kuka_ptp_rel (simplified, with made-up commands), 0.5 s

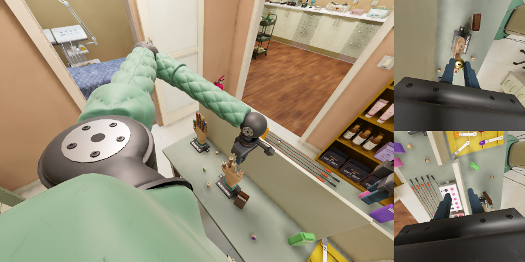R joints 91 43 -94 124 -92 86 -8, 615 -92 1223, 0 0 -100, -100 0 0, 38. L joints 83 65 -105 139 71 -78 -14, 490 255 1097, -1 0 -100, -100 0 1, 21. Torso joints 916. Base. Head 53 46. Camera 112 67 1675, 41 55 -72, 80 -60 -1

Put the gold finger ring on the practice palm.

R: PTP_REL {A1 0.03, A2 0.01, A3 0.01, A4 0.12, A5 -0.01, A6 0.02, A7 0.10}
L: PTP_REL {A1 -0.82, A2 -0.09, A3 -0.30, A4 -0.23, A5 -1.05, A6 0.46, A7 0.12}
L: GRIP(0.0)
